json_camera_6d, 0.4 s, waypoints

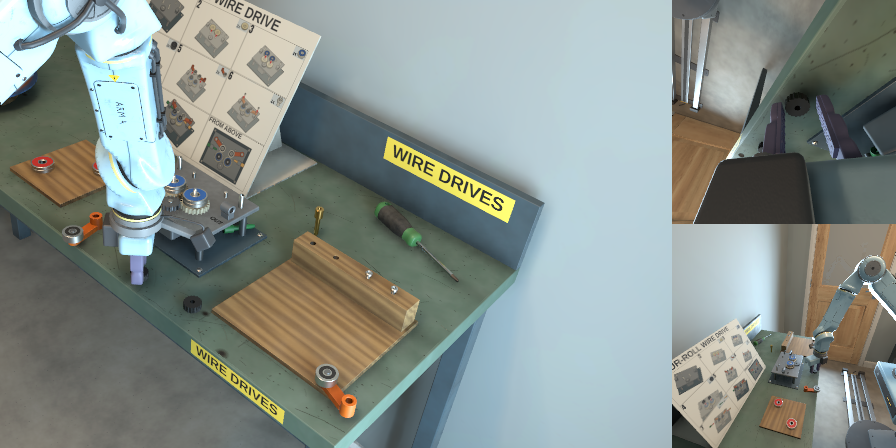R -282 70 1022, -16 79 59, -11 -61 78, 33. Base. Camera 707, 14 -80 -59
{"arm": {"position": [-0.282, 0.070, 1.022], "rotation": [-0.982, -0.060, -0.179, -0.106, -0.611, 0.784], "gripper": 0.033}, "base": [0.000, 0.000, 0.000]}

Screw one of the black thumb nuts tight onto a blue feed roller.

{"arm": {"position": [-0.283, 0.074, 1.027], "rotation": [-0.982, -0.058, -0.179, -0.106, -0.612, 0.784], "gripper": 0.033}, "base": [0.000, 0.000, 0.000]}
